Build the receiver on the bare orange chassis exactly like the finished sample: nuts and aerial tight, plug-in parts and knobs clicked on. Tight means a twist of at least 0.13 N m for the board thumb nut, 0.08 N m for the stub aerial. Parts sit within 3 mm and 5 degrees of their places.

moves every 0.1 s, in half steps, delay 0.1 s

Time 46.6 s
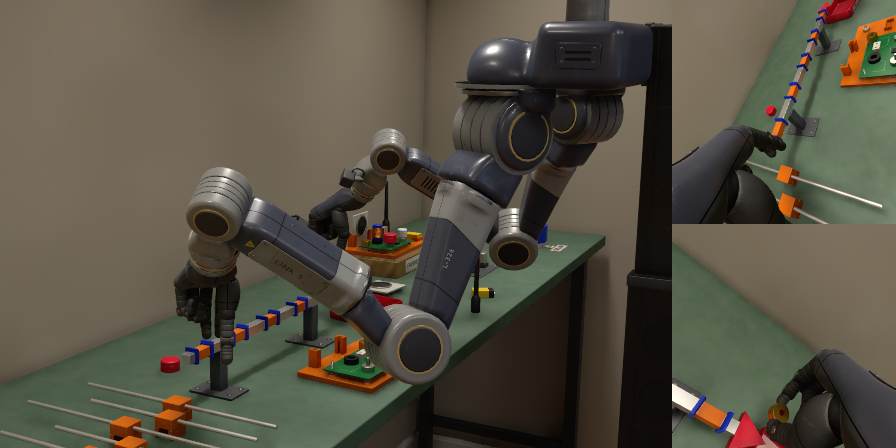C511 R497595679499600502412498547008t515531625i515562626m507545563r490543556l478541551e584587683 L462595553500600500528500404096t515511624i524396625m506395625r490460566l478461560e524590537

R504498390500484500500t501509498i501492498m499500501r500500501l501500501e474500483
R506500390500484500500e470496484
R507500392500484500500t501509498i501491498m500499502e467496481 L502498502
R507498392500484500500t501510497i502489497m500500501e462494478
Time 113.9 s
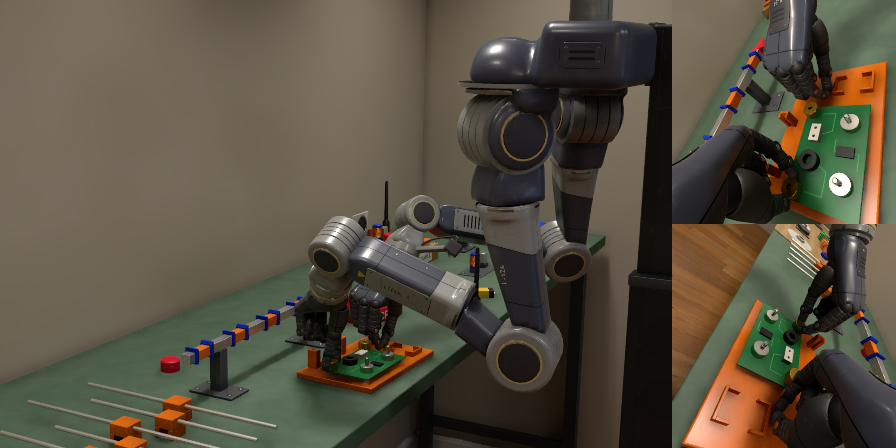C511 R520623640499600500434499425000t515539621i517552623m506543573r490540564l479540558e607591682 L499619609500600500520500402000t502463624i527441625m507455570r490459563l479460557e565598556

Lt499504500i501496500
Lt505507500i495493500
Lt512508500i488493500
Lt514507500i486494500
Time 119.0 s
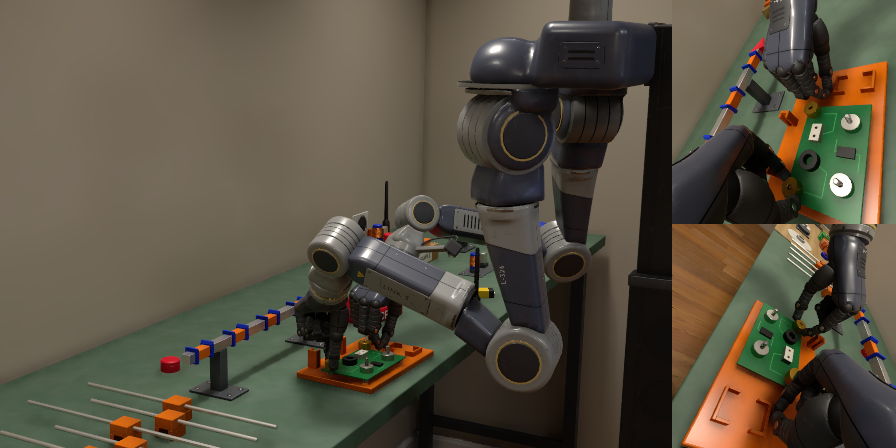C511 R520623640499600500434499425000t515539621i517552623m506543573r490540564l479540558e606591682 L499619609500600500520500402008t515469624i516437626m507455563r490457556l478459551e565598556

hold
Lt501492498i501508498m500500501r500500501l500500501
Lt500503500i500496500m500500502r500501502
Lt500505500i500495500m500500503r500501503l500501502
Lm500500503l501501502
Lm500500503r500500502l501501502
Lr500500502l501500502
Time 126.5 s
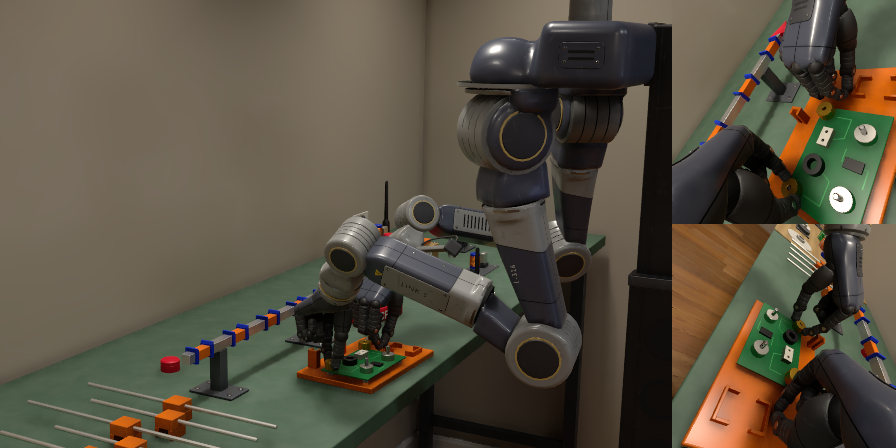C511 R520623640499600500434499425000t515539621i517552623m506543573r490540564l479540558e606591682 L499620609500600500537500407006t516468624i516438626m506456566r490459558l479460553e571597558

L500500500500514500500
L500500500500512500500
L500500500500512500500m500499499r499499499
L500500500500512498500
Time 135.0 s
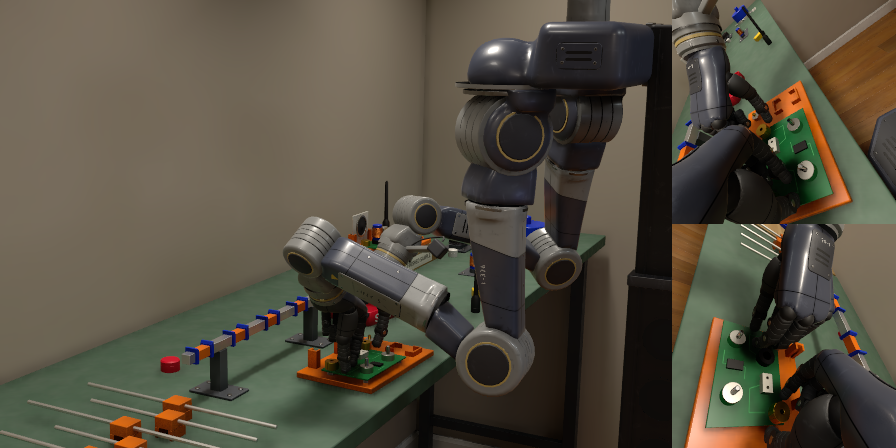C511 R513620631500600500414500449019t515523624i515570625m506543574r490540566l478539559e601594677 L506620606500600500463500407003t515466624i516440625m506456574r490460566l479461559e555599553

L502514498
R500500500 L502520498
Ri500499500 L500522500t501501500
Li500499501
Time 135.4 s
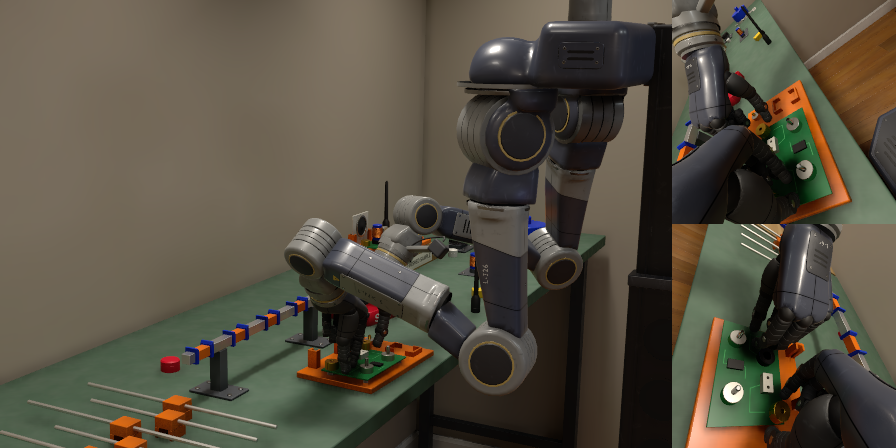C511 R513620631500600500414500449019t515523624i515571625m506543574r490540566l478539559e601593677 L506620606499600500463500407003t515466624i516440625m506456574r490460566l479461559e555599553

L500524498
Lt501499500
Lt501493499i501504499m500500499r500500499l500500499
Lt501488497i501509497m500500497r500500497l501500497
hold
Lt501491498i501505498m500500497r500500497
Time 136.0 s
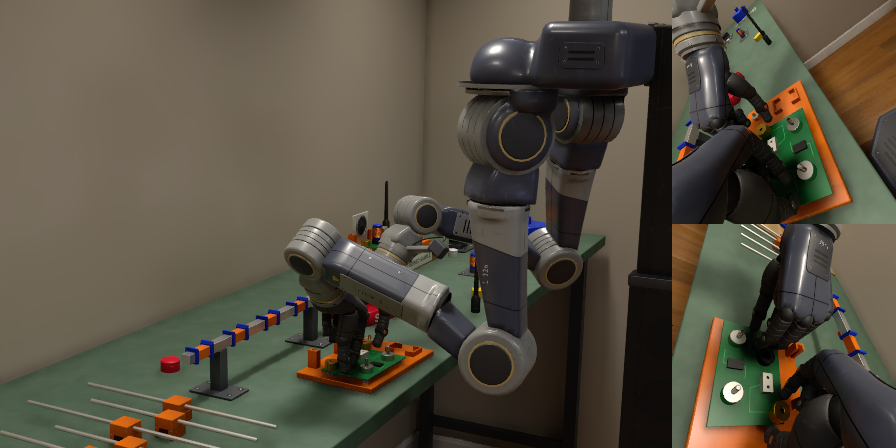C511 R513620631500600500414500449019t515523624i515570625m506543574r490540566l478539559e601594677 L506621606499600500463500407000t515464623i517446623m506456572r490460564l479461558e555599553

R500498502 Lt500504502i499491503m500500502r500500502l500500502
L506522507t500506502r500500502
R500498502500502500500 Lt500507502l500500503
Lt500507502i498492502r500500502
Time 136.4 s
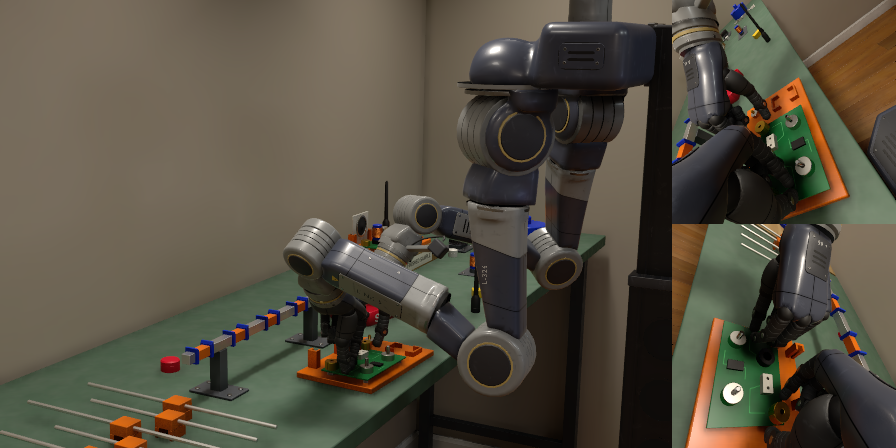C511 R513620631500600500414500449019t515523624i515570625m506543574r490540566l478539559e601594677 L506621606499600499463499407000t515464623i517446624m506456573r490460565l479461559e555599553

Li498491502
Lt500506502i498490502
Li498490502
R498500500 Li498490503
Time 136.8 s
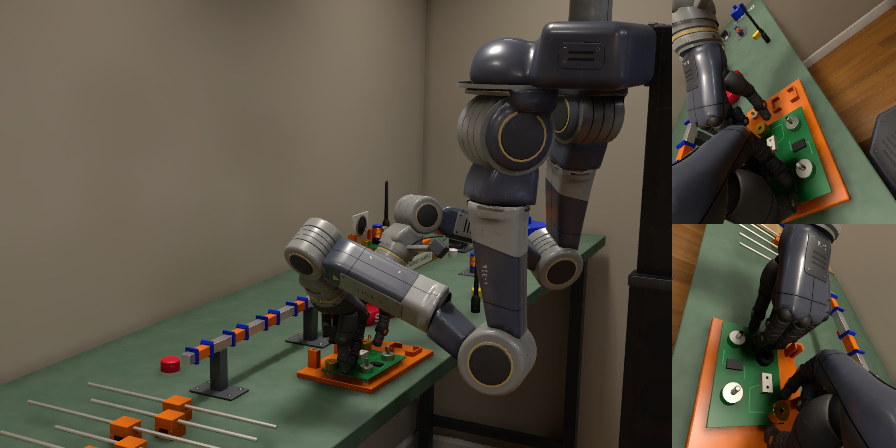C511 R513620631500600500414500450019t515523624i515570625m506543574r490540566l478539559e601594677 L506620606499600500463499407001t515465624i516443624m506456574r490460566l479461560e555599553

R498500500500498500500 Lt500507503i498490503
Li498489503
Li498488503
Li498489502
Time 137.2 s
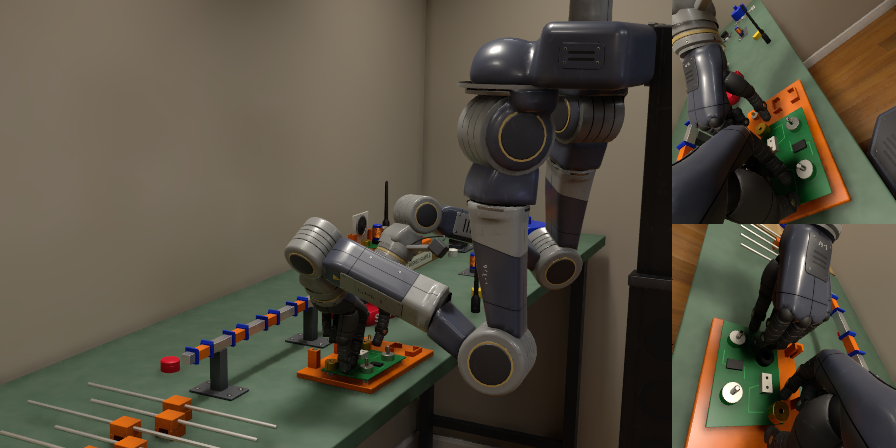C511 R513620631500600500414500449019t515523624i515570625m506543574r490540566l478539559e600593677 L506620606499600500463499407002t515465625i516441625m506456574r490460566l479461560e555599553

Lt501508502i498489502
Lt501508501
R498500498
R496500499 Li498489502
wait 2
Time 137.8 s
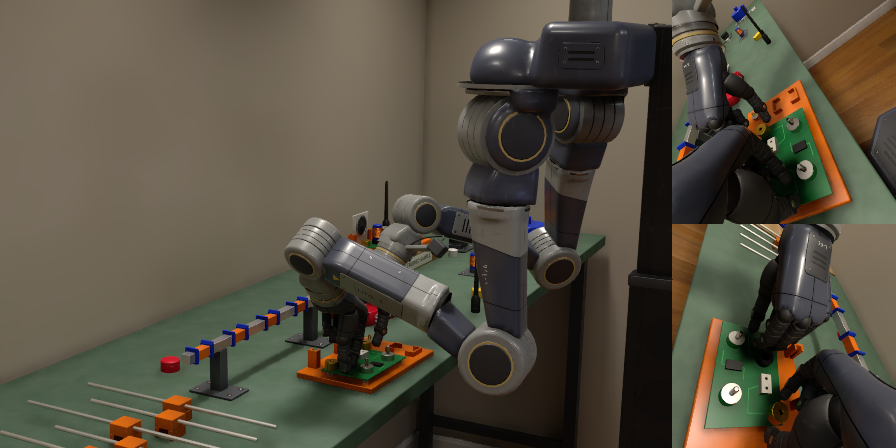C511 R513620631500600500414500449019t515523624i515570625m506543574r490540566l478539559e600593677 L506620606499600500463500407003t515466624i516441625m506456574r490460566l479461560e555599553

Rt500501500i500499500 Lt501508502i498488502
Rt500505500i500495500
hold
Rt500504500i500495500 Li498488503
Rt500504500i500495500
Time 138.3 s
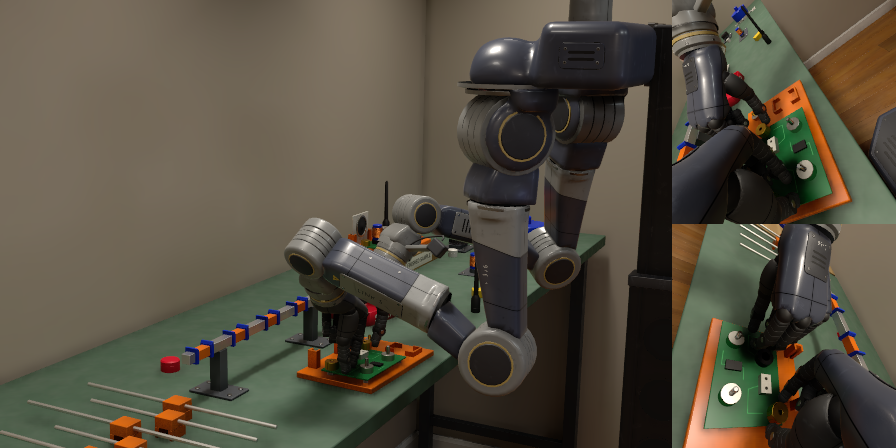C511 R513620631500600500414500449012t515528624i515566625m506543574r490540566l478539559e600593677 L506620606499600500463500407003t515466624i516441625m506456574r490460566l479461560e555599553

Rt500504500i500495500 Li498487503
Rt500499500i500495500
Rt500501500i500499500 Li497485502
Rt500506498i501494498m500500499r500500499
Rt501511497i502490496m500500497r500500497l501501498
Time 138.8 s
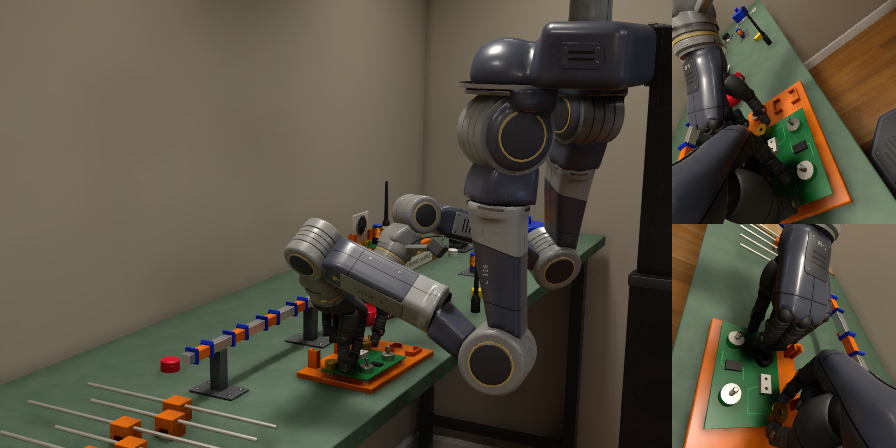C511 R513620631500600500414500449008t515529624i515561625m506544573r490540565l479539559e600593677 L506620606499600501463500407003t515466624i516441625m506456574r490460566l479461560e555599553

Rt501514496i502487495 Li497485502
Ri502488496m500500497r500500497l501501497
Rm500500497r500500497 Li497485502
Rm500500497r500500497l500500498 Li497485502
Rt501512497m500500497r500500497l500500498 Li497484502
hold
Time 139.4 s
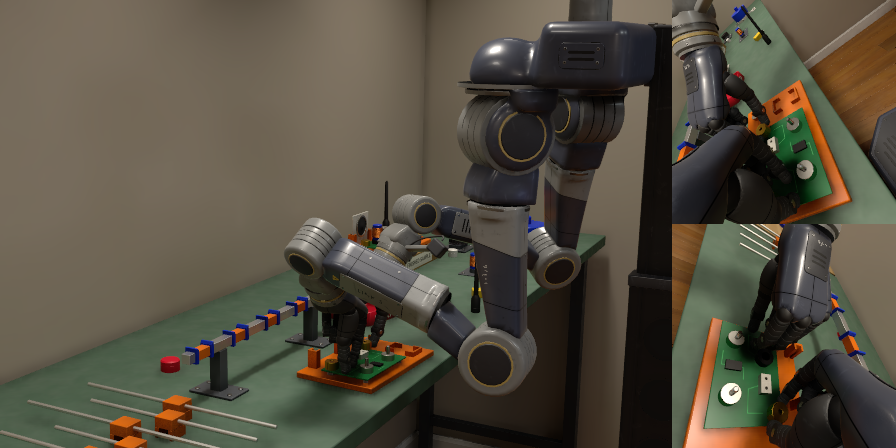C511 R513620631500600500414500449008t515530624i516561625m507544568r490540560l479540554e600593677 L506620606499600500463500407003t515466624i515439625m506456574r490460566l479461560e555599553

Rm500500497r500501497l500501498
Lt502509501
hold
Rm500500497r499501498l500501498
hold
L502526498
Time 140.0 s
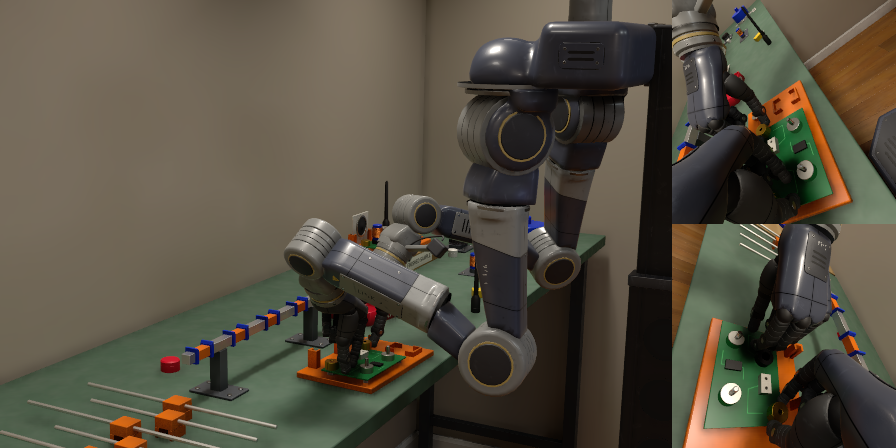C511 R513620631500600500414500449008t515530624i516561625m507544564r490541557l478541552e600593677 L506620606499600501463501407004t515467624i516440625m506456574r490460566l479461560e555599553

Rm500501499r500502499
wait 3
Rt501510497i502490497m500500501r500500501l500500501 Lt502508503
Rt500498500i500502500m500500502r500499502
Rt499495500i500505500m500500503l500499502
Rt495496500i504504500r500499502l501499502
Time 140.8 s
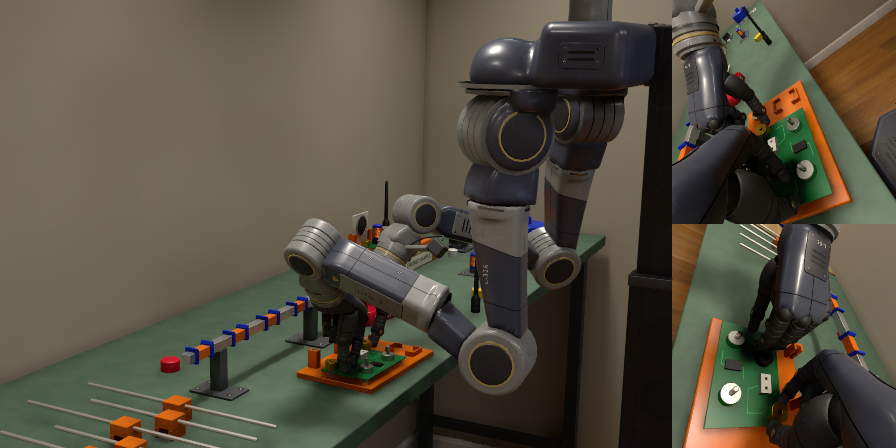C511 R513620631500600500414500449010t515529624i516562625m507545564r490542557l478542552e600593677 L506620606499600501463500407004t515466624i515438625m506456574r490460566l479461560e555599553

Rt490500500i510500500m500500502r500500502l501499502 Li498488502
Rt487505500i513495500m500499502r500500502
Rt488507500i511493500l500500501
Rt496509500i504492499m500500502r500500501l500500501 Li498489503
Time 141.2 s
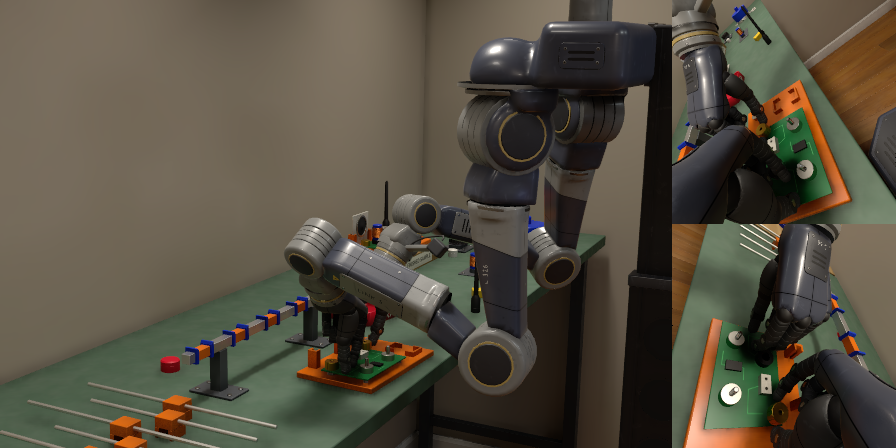C511 R512620632500600500414500449010t504528624i527563625m507544567r490542560l479540554e600593677 L506620606499600500463500407004t515466625i515438625m506456574r490460566l479461560e555599553

Rt505511499i497488497r500500501l500500501
Rt511514498i493485495
Rt512508499i493488496m500500501r500500501
Rl501500501 L501526496t501508501i498487501
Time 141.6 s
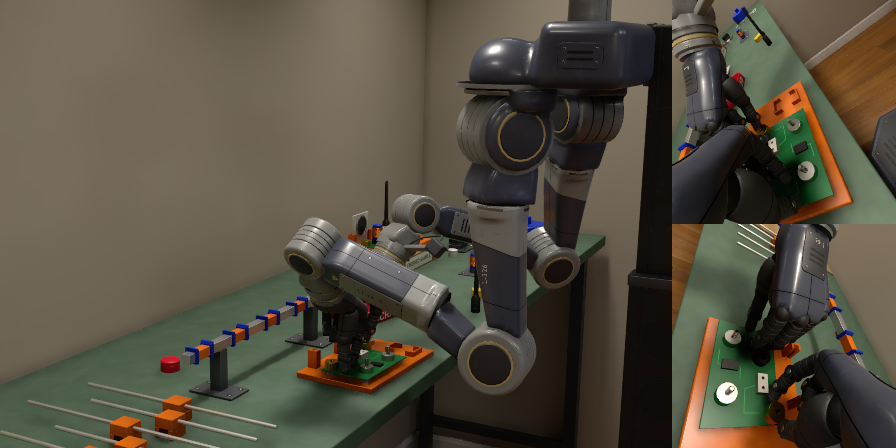C511 R512620632500600500414500449000t504538624i528557625m507544568r490542561l478540555e600593677 L506620606499600501463501407005t515468625i515440627m506456574r490460566l479461560e555599553

Rt511506499
Rt512507498i495489495 Lt499496499
Rt513507497i495489495 Lt499492498
Rt513508497i494489495
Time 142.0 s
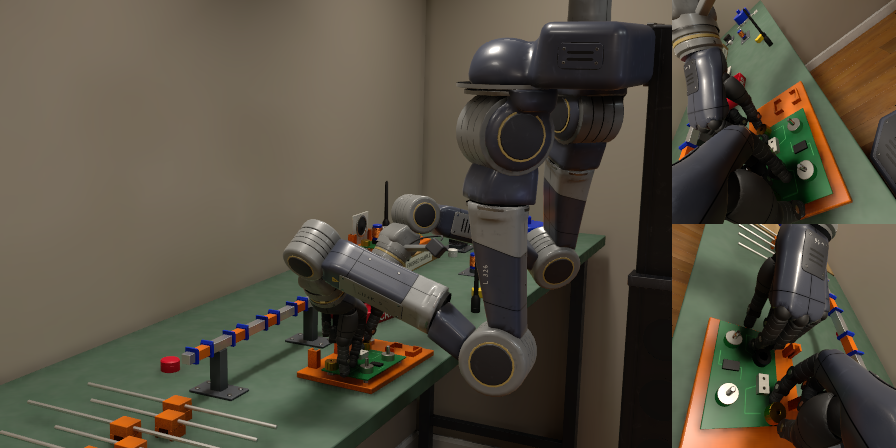C511 R512620632500600500414500449000t505536624i524558625m507544569r490542561l479540556e600593677 L506620606500600502463502407011t516473626i515439626m506456574r490460566l479461560e556599553

Rt514510496i495488495r500500501 Lt499495499i498489502
Ri496488495m500500501 L502524500
Rt512513496 Li498490501
Rt507498500i498501500 Lt500497499
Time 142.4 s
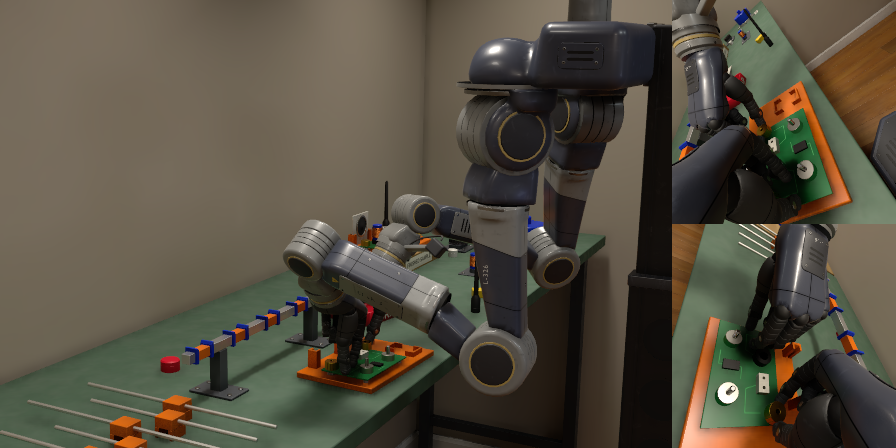C511 R512620632500600500414500449006t511532624i517560625m507544569r490542562l479540556e600593678 L506620606500600502463502407006t515469625i515439626m506456574r490460566l479461560e556599553

Rt505495500i499504500
Rt504494500i499505500 L502524498
Rt500496500i501504500 Lt500496499i498491503
Rt492499500i507501500
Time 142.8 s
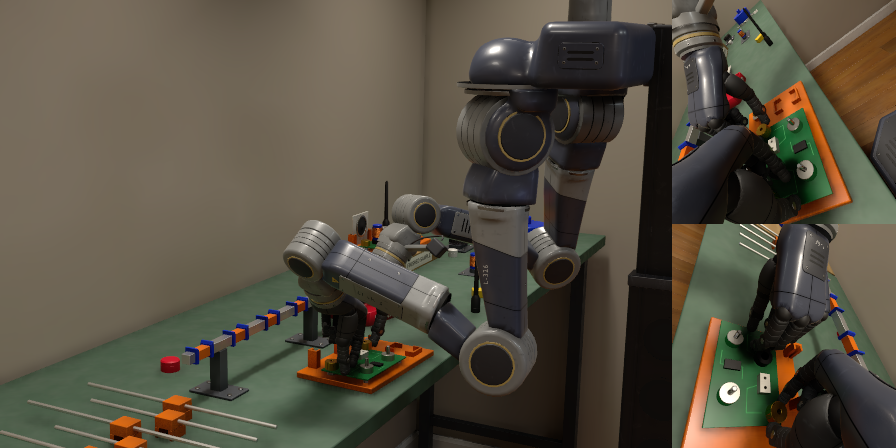C511 R513620631500600500414500449013t516526624i515564625m507544570r490542562l479540556e600593677 L506620606500600502463502407006t515468625i515438625m506456574r490460566l479461560e556599553

Rt487504500i513497500 L502526500i498492503
Rt486507500i514493500 Lt501495499
Rt492508500i508492499
Rt501510500i499489498 Li498492502
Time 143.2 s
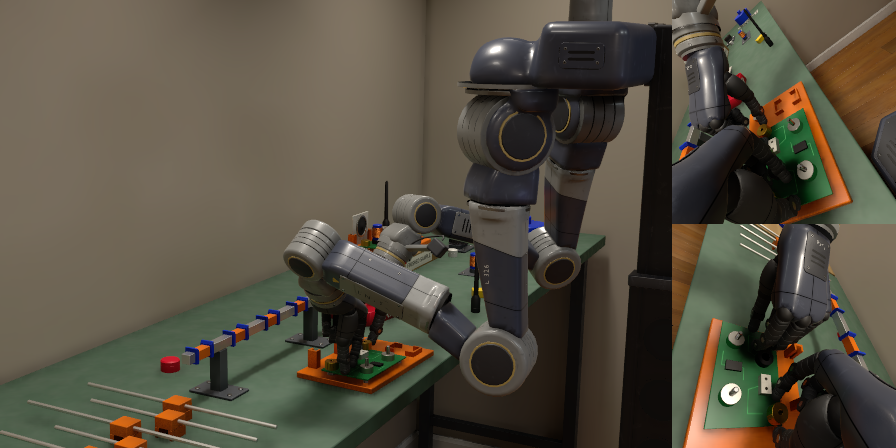C511 R512619632500600500414500449009t502530624i529562626m507544570r490542562l479540556e600593677 L506620606500600502463502407006t514469625i515439626m506456574r490460566l479461560e556599553

Rt509513499i494485496 Lt501494498
Rt511513498i493485495 L502526498
Rt511507499i495489496 Lt501493498
Ri494490496 Li499492501
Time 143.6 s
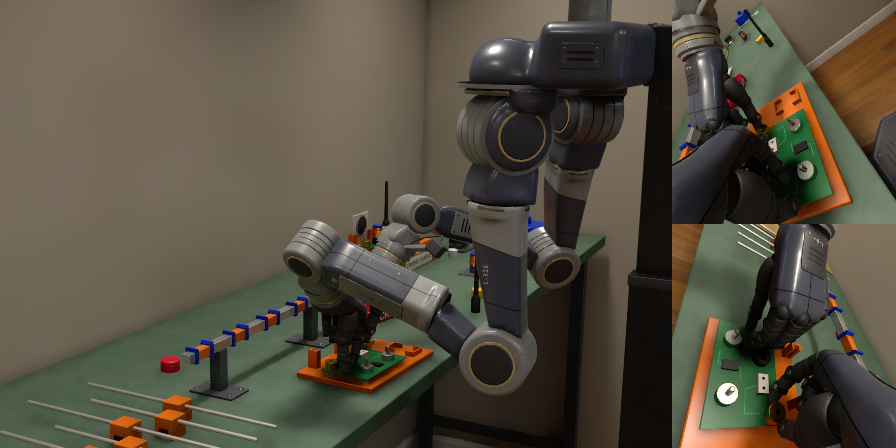C511 R512620632500600500414500449000t504537624i528557625m507544570r490542562l479540556e600593677 L506620606500600502463502407005t514468624i515439626m506456574r490460566l479461560e556599553

Rt512506498 Lt501498500
Ri494489495 Lt500503501
Rt513508497i495489495
Rt513509497i494488495 Lt499504501
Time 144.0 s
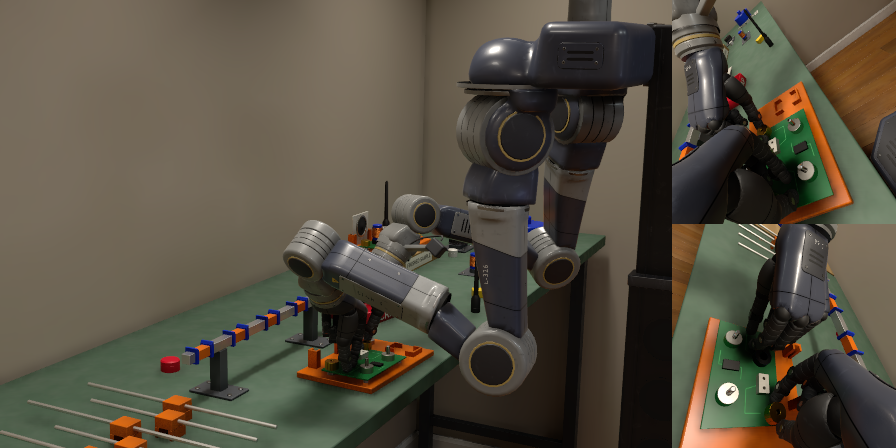C511 R512620632500600500414500449002t506535624i524559625m507544570r490542562l479540556e600593677 L506620607500600502463502407000t516463623i516440625m506456574r490460566l479461560e556599553

Rt513511496
Rt512512496i497487495 Lt499505501
Lt499506501
Rt505497500i498503500
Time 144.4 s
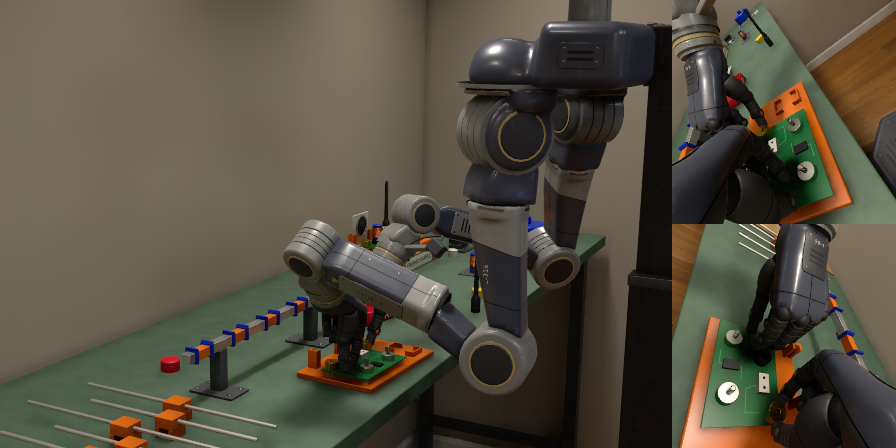C511 R512620632500600500414500449006t512531624i516560625m507544570r490542562l479540556e600593677 L506620607500600502463502407001t515464623i516440625m506456574r490460566l479461560e556599553

Rt505494500i499505500 Lt499506502
Rt503495500i500505500 Lt499506502
Rt496497500i505502500
Rt488502500i510499500 Lt499507502
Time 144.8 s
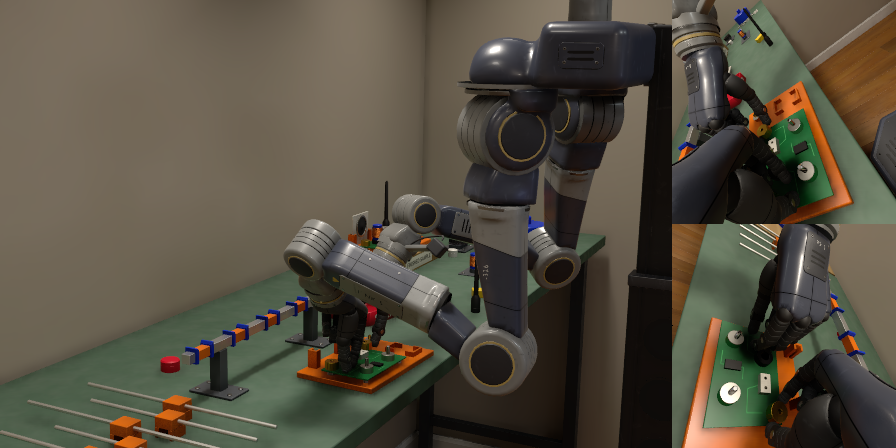C511 R513620631500600500414500449014t516526624i516565625m507544570r490542562l479540556e600593677 L506620606500600502463502407001t515464624i515439625m506456574r490460566l479461560e556599553

Rt485506500i513495500 Lt499508502
Rt489508500i510493500
Rt497509500i503491499 Lt499509502
Rt506512499i496488497
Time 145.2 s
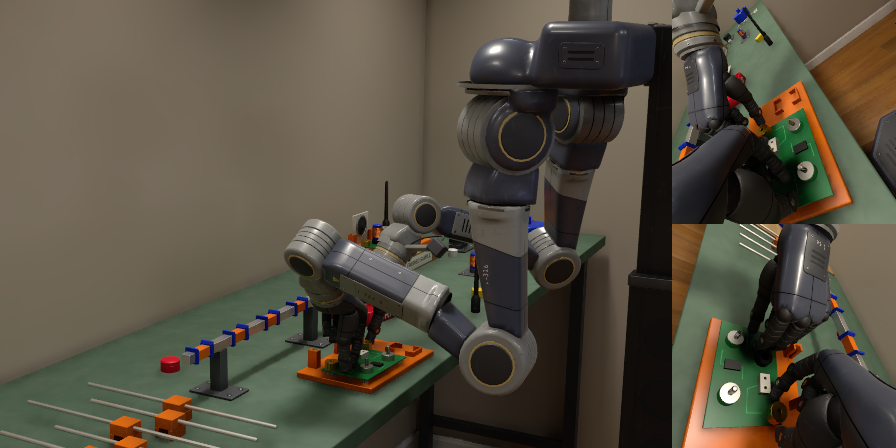C511 R512620632500600500414500449006t501531624i529560625m507544570r490542562l479540556e600593677 L506620606500600501463501407001t515464624i516440625m506456574r490460566l479461560e556599553

Rt511513498i494485495 Lt499510502
Rt511507499i494488496
Rt511506499 Lt499511502
Rt511506499i494490496
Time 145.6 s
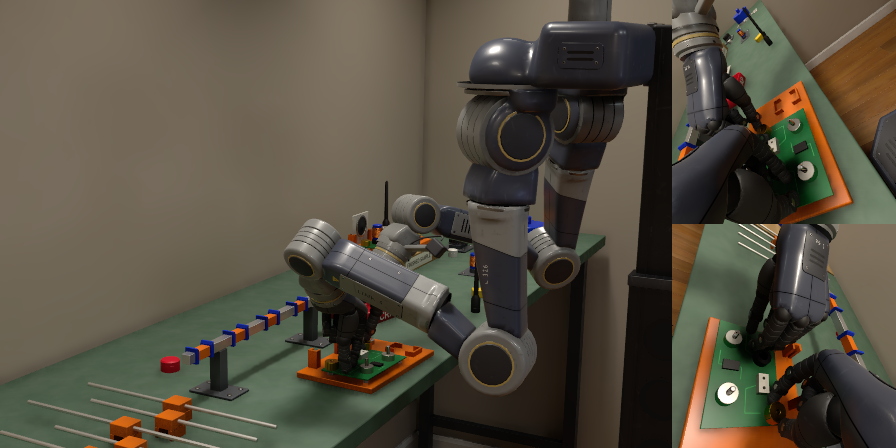C511 R512620632500600500414500449000t504537624i527557625m507544570r490542562l479540556e600593677 L506620606500600501463501407002t515464624i516440625m506456574r490460566l479461560e556599553

Rt512507498
Rt512508497i494489495 Lt499512502
Rt513509496
Rt513510496i495488494
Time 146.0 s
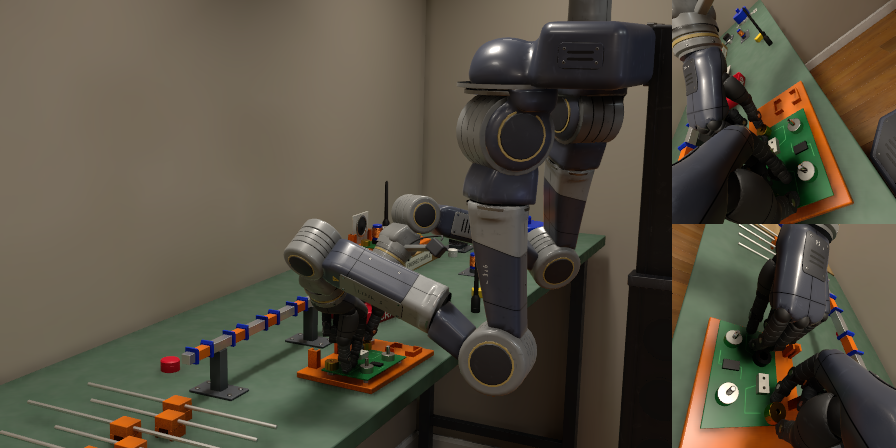C511 R512620632500600500414500449003t507534624i522559626m507544570r490542562l479540556e600593677 L506620607500600501463501407002t515465624i516440625m506456574r490460566l479461560e556599553

Ri497487495 Lt499512502
hold
Rt505498500i498501500
Rt505495500i499504500 Lt500509502i499491503
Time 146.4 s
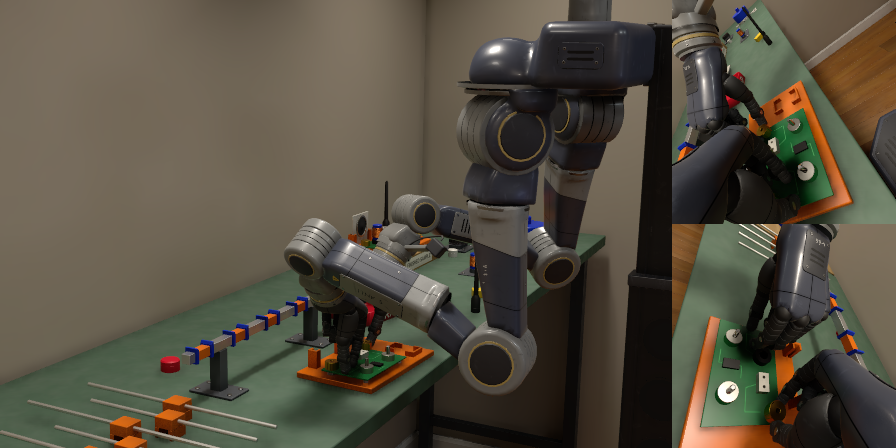C511 R512620632500600500414500449006t513531624i516561625m507544570r490542562l479540556e600593677 L506620606499600501463501407006t514469624i516440625m506456574r490460566l479461560e555599553

Rt504494500i499505500
Rt498496500i502503500 Lt500502501
Rt490500500i508500500 Lt501493499
Rt485504500i513496500 Lt501491498
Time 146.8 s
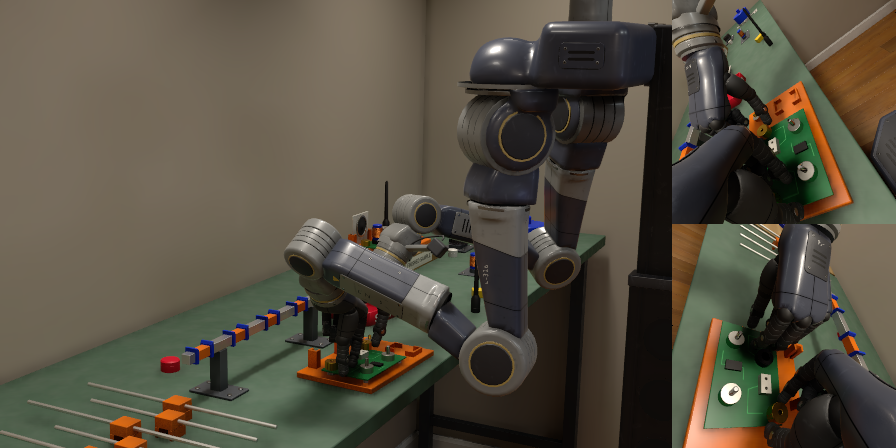C511 R513620631500600500414500449015t515525624i516565625m507544570r490542562l479540556e600593677 L506620606500600502463502407012t514476626i515440627m506456574r490460566l479461560e556599553

Rt487507500i513493500 Li499491501
Rt494509500i506492499 Lt500496499
Rt504511500i499489498
Rt510514499i494486496 Lt500497500i499491501
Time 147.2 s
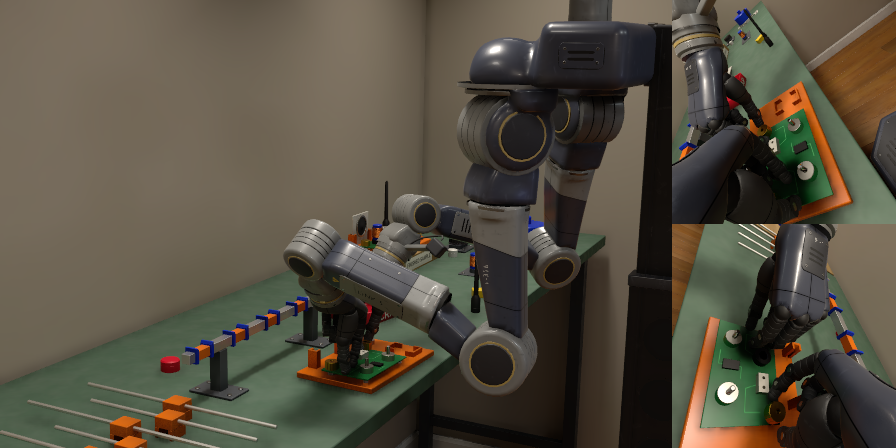C511 R512620632500600500414500449004t501533624i529559625m507544570r490542562l479540556e600593677 L506620606500600502463502407006t515469625i515439626m506456574r490460566l479461560e556599553

Rt512509499
Ri494489496 Lt500497500
Rt511506498
Rt512507498i494489495 Li499493501
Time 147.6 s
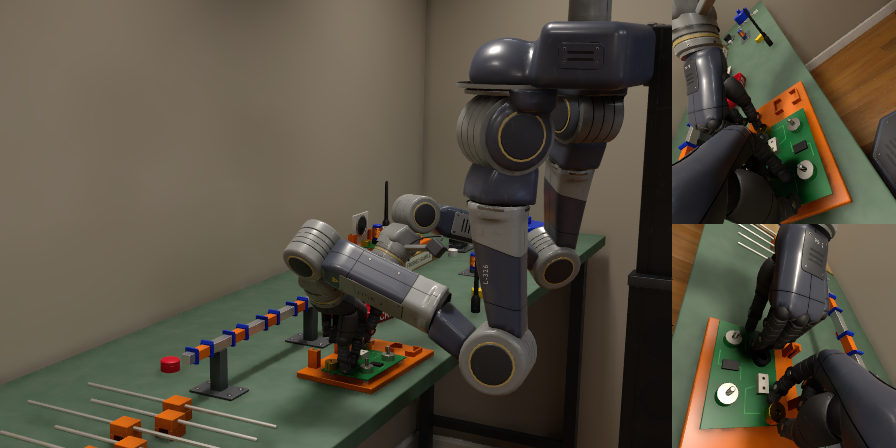C511 R512620632500600500414500449000t504537624i527557626m507544570r490542562l479540556e600593677 L506620606500600502463502407005t515467625i515438626m506456574r490460566l479461560e556599553

Rt513508497i494489494
Ri494489494 Li499494501
Rt513510497i495488495 Lt500499499
Rt512511496i496488495
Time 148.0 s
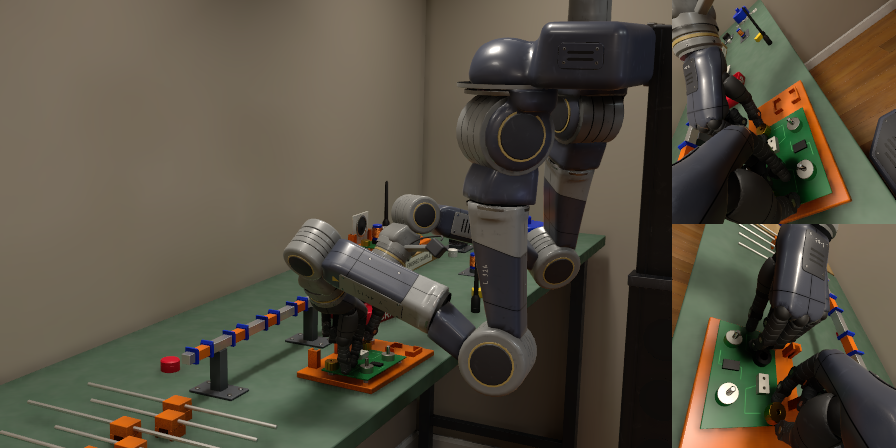C511 R512620632500600500414500449004t507533624i521560625m507544570r490542562l479540556e600593677 L506620606500600501463501407004t515466625i515437625m506456574r490460566l479461560e555599553

Rt512512496 Li499496501
Rt507498500i497501500 Li499496502
Rt505496500i499503500
Rt504494500i499505500
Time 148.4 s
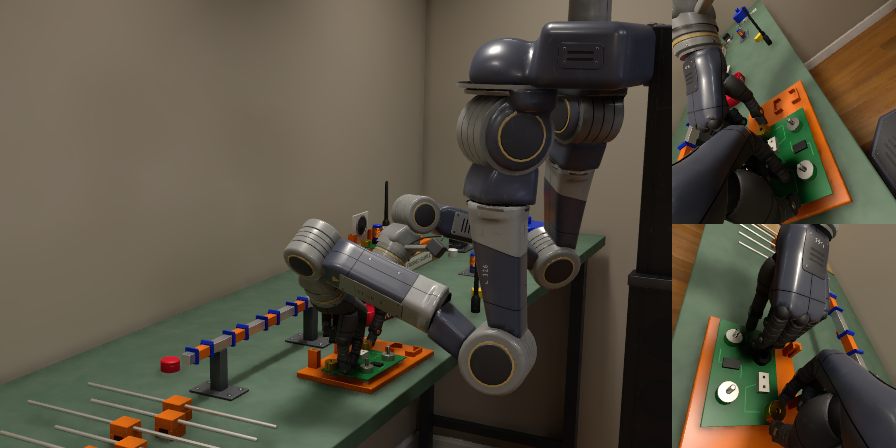C511 R512620632500600500414500449008t514530624i515562625m507544570r490542562l479540556e600593677 L506620606500600501463501407005t515467624i515439625m506456574r490460566l479461560e556599553

Rt501496500i501504500
Rt493499500i506502500 Lt500498500
Rt487503500i512497500
Rt485507500i513494500
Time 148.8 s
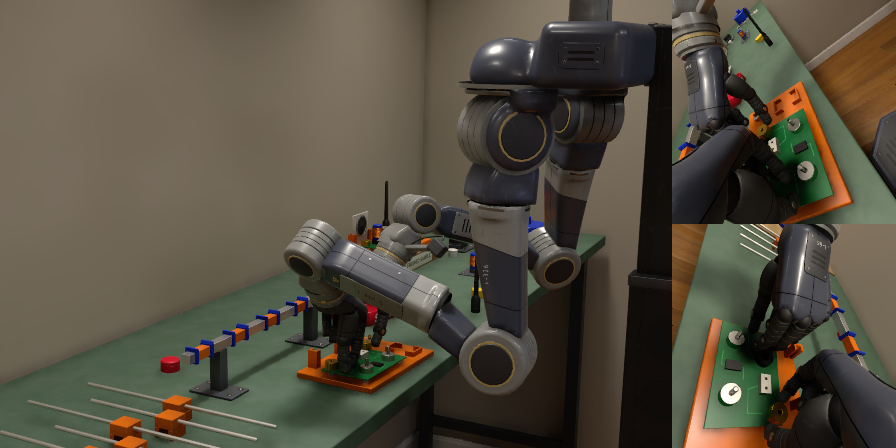C511 R513620631500600500414500449014t512526624i519566625m507544570r490542562l479540556e600593677 L506620606500600502463502407003t515466624i515440626m506456574r490460566l479461560e556599553

Rt491508500i509492500
Rt499510500i501491499
Rt508512499i496488497
Rt511513498i493485495 Lt500500501
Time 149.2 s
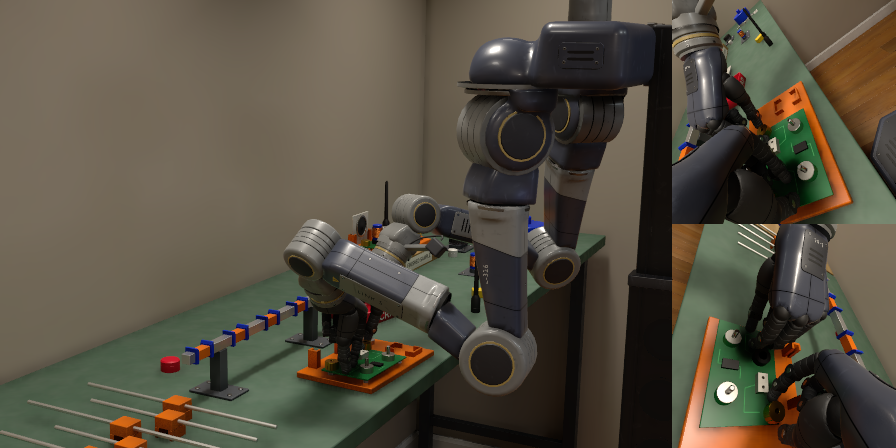C511 R512620632500600500414500449002t502535624i529559625m507544570r490542562l479540556e600593677 L506620606500600502463502407003t515466624i515440626m506456574r490460566l479461560e556599553

Rt511507499i494489496
Rt511506499 Li499495501
Rt512506498i495489495
Rt513508497i495489495 Lt500502500
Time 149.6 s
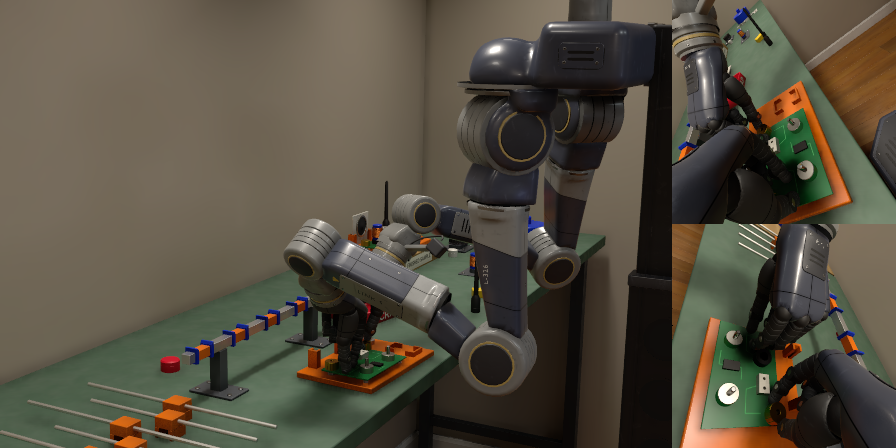C511 R512620632500600500414500449000t504536624i526558626m507544570r490542562l479540556e600593677 L506620606500600501463501407002t515465625i515439626m506456574r490460566l479461560e556599553

Ri494489495
Rt513509497i494489495 Li500497501
Rt513510497i495488495 Lt500502500
Rt513511496
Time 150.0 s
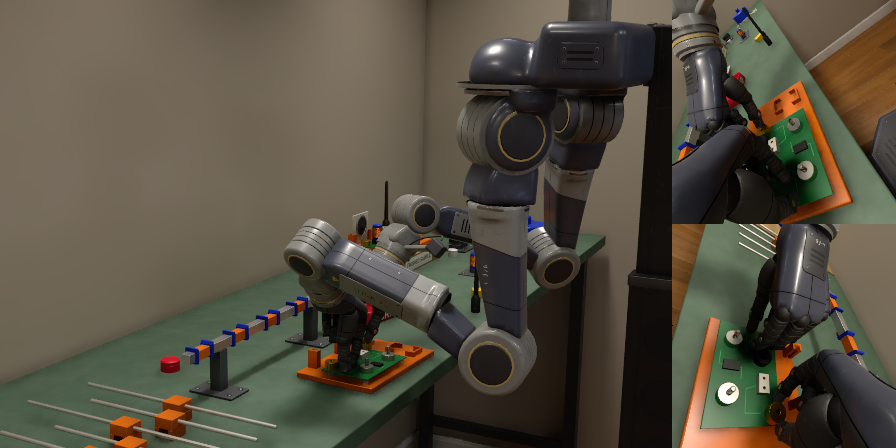C511 R512620632500600500414500449004t508533624i520560625m507544570r490542562l479540556e600593677 L506620606500600501463501407003t515466624i515439625m506456574r490460566l479461560e556599553

Rt511513496 Lt500502501
Rt505497500i498502500
Rt504495500i499505500
Rt502494500i499505500
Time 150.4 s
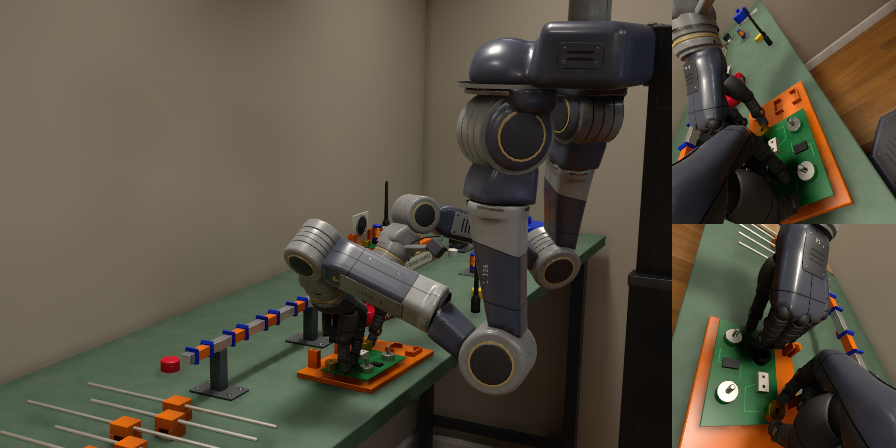C511 R512620632500600500414500449008t514530624i516562625m507544570r490542562l479540556e600593677 L506620606500600501463501407003t515466624i516440625m506456574r490460566l479461560e556599553

Rt497497500i504503500
Rt489501500i509499500 Li499496501
Rt485505500i513495500 Lt499503500
Rt487507500i511493500
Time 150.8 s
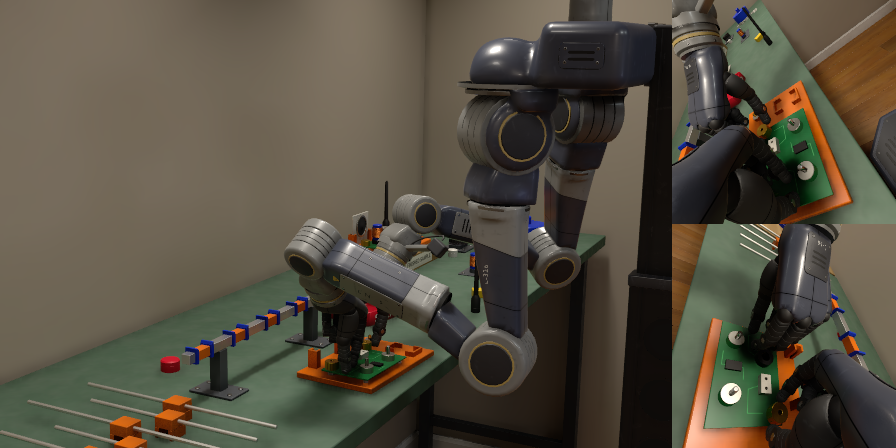C511 R513620631500600500414500449013t509526624i522565625m507544570r490542562l479540556e600593677 L506620606499600501463501407003t515466624i515439626m506456574r490460566l479461560e556599553

Rt496509500i505492499
Rt505512499i497488497
Rt511514498i494486496
Rt512508499i494488496 Lt499503502
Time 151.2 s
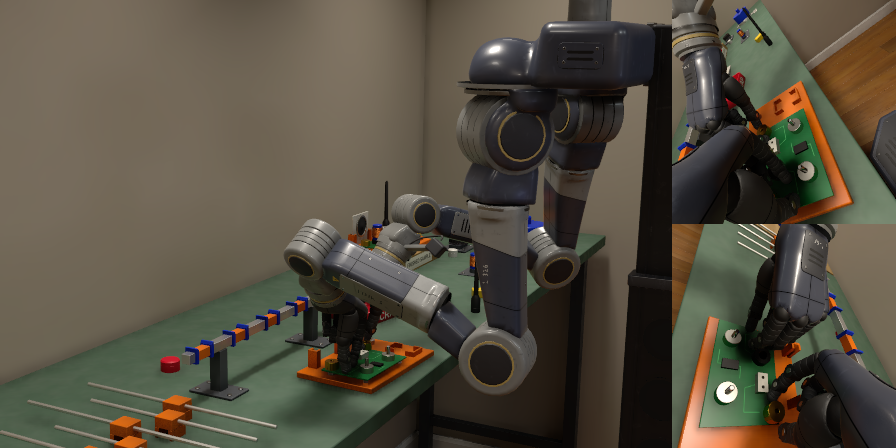C511 R512620632500600500414500449000t503537624i528558625m507544570r490542562l479540556e600593677 L506620607500600501463501407004t515467624i516440625m506456574r490460566l479461560e556599553

hold
Rt511506499i494489496
Rt512507498i494489495
Rt513507497i494489495 Lt500505501
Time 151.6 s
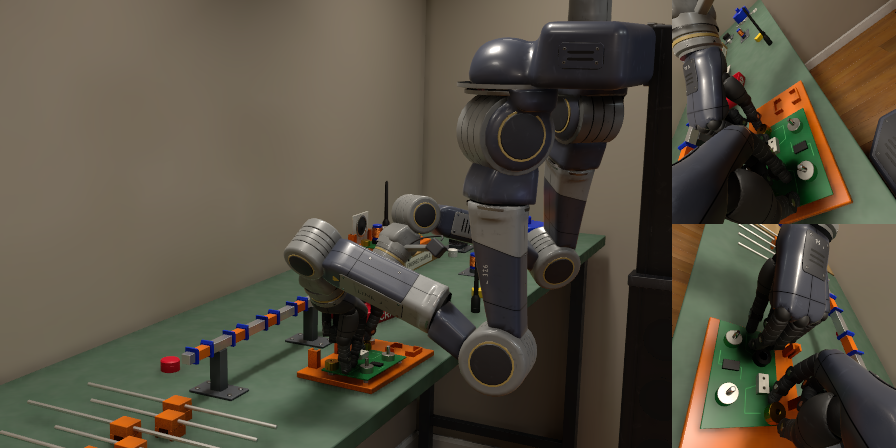C511 R512620632500600500414500449000t504536624i526558626m507544570r490542562l479540556e600593677 L506620606500600501463501407003t515465625i515439626m506456574r490460566l479461560e555599553

Ri494489495
Rt514510497 Li500497502
Rt513511496i496487495 Lt500505501
Rt512513496
